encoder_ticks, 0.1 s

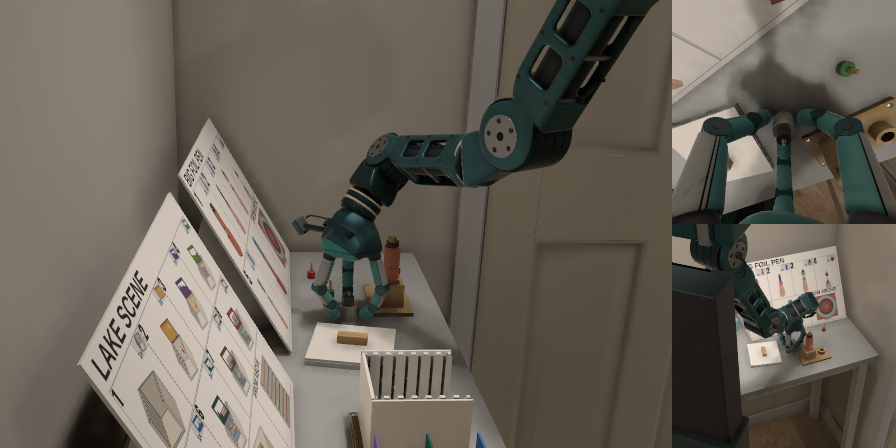R joints 18 20 58 41 -80 85, 487 -57 22, 0 0 -100, -35 -94 0, 37, tips 0 -26 153, 23 13 153, -23 13 152. Torso joints 811. Base. Camera -128 834 511, 56 -77 -31, -80 -59 3
2251,2281,2711,2510,1141,3013,37,0,-26,153,23,13,153,-23,13,152,811,0,0,2048

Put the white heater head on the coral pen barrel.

2251,2279,2712,2511,1142,3012,35,0,-24,153,22,12,153,-22,13,152,811,0,0,2048
